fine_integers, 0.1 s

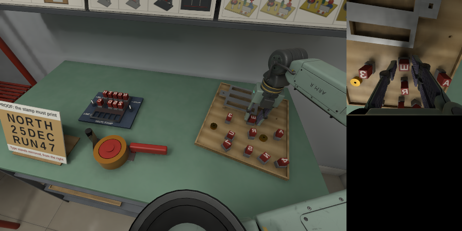R 696 -211 848, 0 0 -100, -11 -99 0, 34. Base. Head 12 49. Camera 232 16 1335, 64 14 -76, 21 -98 0
69593,-21059,84776,-31363,1715,36,3406,0,0,0,2100,8634

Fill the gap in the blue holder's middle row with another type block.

69596,-21043,84777,-31359,1710,20,3406,-3,-1,0,2104,8626
